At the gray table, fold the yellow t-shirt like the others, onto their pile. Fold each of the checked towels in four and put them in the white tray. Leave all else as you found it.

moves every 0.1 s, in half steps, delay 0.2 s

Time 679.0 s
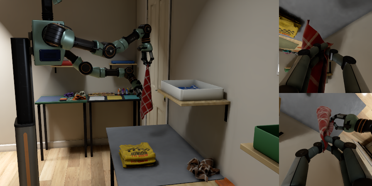C510 R514526680513599510425503566000t500495645i512506646m488504647e447502632 L508587690552573456566499575000t500506645i512498647m488499647e400535698

R506508499498476496500 L489476552515506508500
R505508497496476497500 L488470550517506508500
R507506497496476495500 L486468546517506508500t500475485
R505504497497478495500 L486466546515504508500
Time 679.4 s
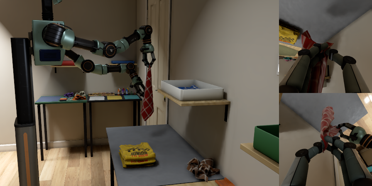C510 R516528680514598510415506552000t500495645i512506646m488504647e447501631 L507583702546580462569495572000t500506645i512498647m488499647e402531703

R505504497498478496500 L486464544514504507500
R505506497498478496500 L487460544514506507500
R505506497496478497500 L487460542514506507500
R505506497496480497500 L489456538514506507500
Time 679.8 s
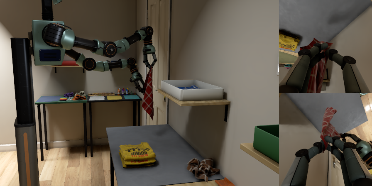C510 R518530680515598510408510537000t500495645i512506646m488504647e448500631 L505577712540586470572491569000t500505645i512498647m488499647e404528707

R505504497498478496500 L488454536515504508500
R505504497498478496500 L491450533515504508500
R505506496496478495500 L492450530514506507500
R505504496496480495500 L492446530514506507500
